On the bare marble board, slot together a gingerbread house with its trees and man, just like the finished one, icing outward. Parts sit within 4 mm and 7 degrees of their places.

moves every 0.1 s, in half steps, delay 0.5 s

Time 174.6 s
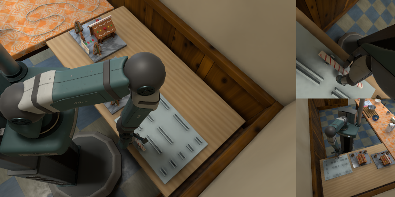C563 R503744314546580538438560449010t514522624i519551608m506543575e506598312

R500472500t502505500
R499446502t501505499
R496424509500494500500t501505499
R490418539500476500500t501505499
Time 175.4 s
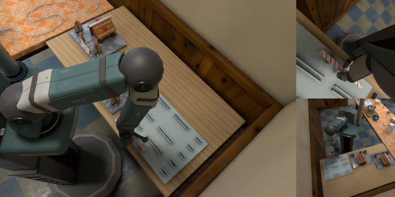C563 R503740314546580538438560449003t516529625i519552608m506543575e503591312

R474474622500428500500
R473478625500428500500
R473480630500428500500
R474480632500430500500
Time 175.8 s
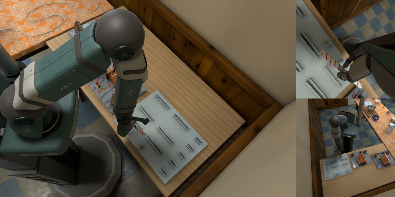C563 R499723328534580550455560434003t516530625i519552609m506543575e491576323

R474480632500432500500
R473480630501438498500
R473482625501442498500
R478486608500452500500
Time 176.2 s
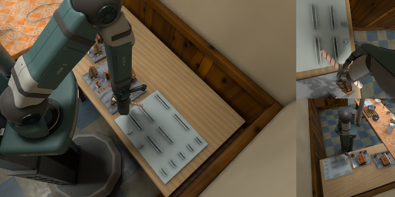C563 R492718353505580560493560420003t516530625i519553609m506543575e479571339

R482494588500462500500
R490508554503478499500
R495518526503490499500
R499514508
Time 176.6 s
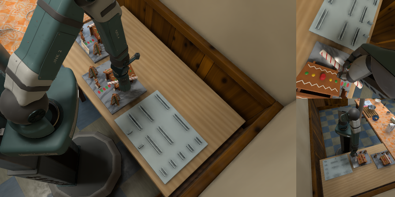C563 R485713380476580555531560426003t516530625i519553609m506543575e467570351

R500506500500498500500
hold
hold
R502504501503498497500
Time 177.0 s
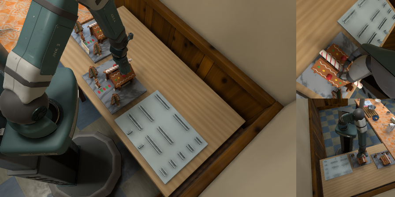C563 R480712398462580546550560438003t516530625i519553609m506543575e462573358

R500510500506494496500
R500514500
R500518500503498499500
R500516500
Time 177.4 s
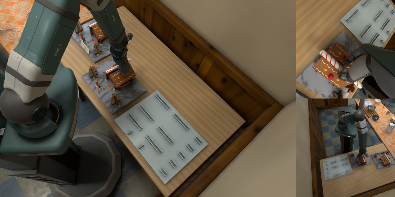C563 R480714399461580546551560439003t516530625i519553609m506543575e463574360

R500510500
hold
hold
hold
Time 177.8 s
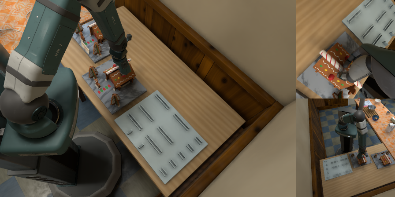C563 R480716400461579547554561442003t516530625i519553609m506543575e463575360

Rt502494501i500499500
Rt503494501i500499500
Rt503494501i500500499
Rt502494500i500501500
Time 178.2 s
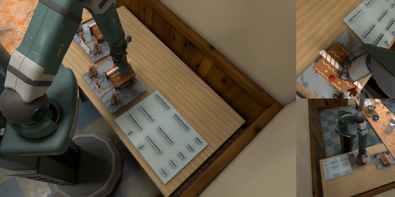C563 R480718400461579547554561442003t516530625i519553609m506543575e464577362

Rt500495500
Rt499495500
Rt498495500
Rt498495500
hold
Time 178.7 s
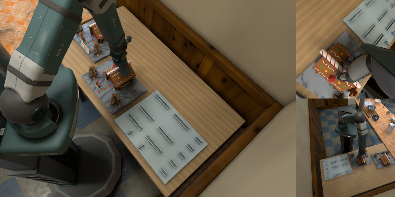C563 R480718400461579547554561442008t518525626i519552609m506543575e464577362

Rt499496500
Rt499497500
Rt499497499
Rt499493498
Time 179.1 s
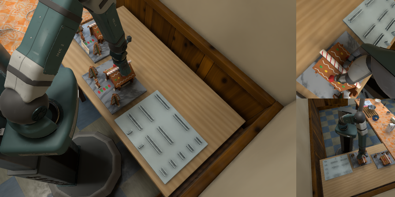C563 R480718400461579547554561442014t518519626i519553609m506543575e464577362

R502488496
R502472494
R503444488500502500500
R505422478500504500500
R510410456500508500500
R513412434500514500500
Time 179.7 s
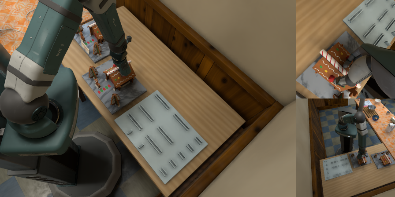C563 R480718400461579547554561442021t516512625i519553609m506543575e464577362

R518430412500520500500
R520448398499524502500
R522462398499526502500
R519472410499524502500
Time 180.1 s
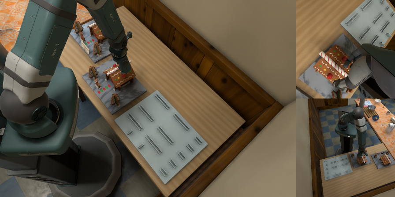C563 R481708397462579548554561441026t516508624i519553609m506543575e461569355

R513482434499518502500
R507490457500512500500
R504496480500506500500
hold
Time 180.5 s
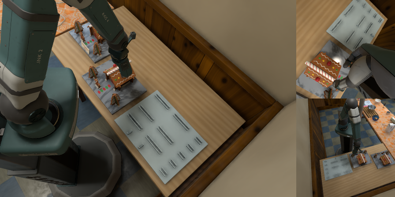C563 R484692380469579553545561435026t516507624i519553609m506543575e456556337

hold
hold
hold
hold
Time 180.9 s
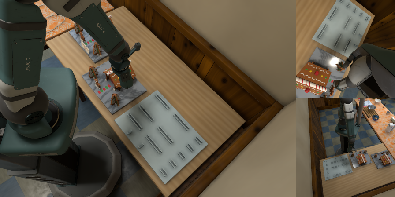C563 R488688366476579556536561429026t516507624i519553609m506543575e453552327

hold
hold
hold
hold
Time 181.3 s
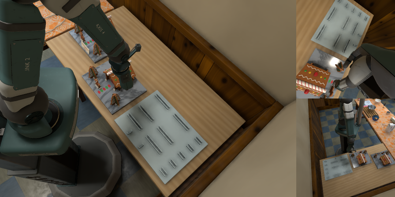C563 R488688365477579556535561429026t516507624i519553609m506543575e453551327

hold
hold
hold
hold
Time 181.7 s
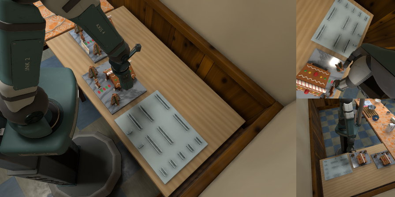C563 R488688365477579556535561429026t516507624i519553609m506543575e453551327

hold
hold
hold
hold
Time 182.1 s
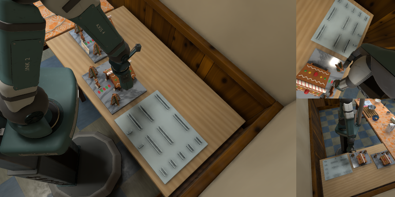C563 R488688365477579556535561429026t516507624i519553609m506543575e453551327

done
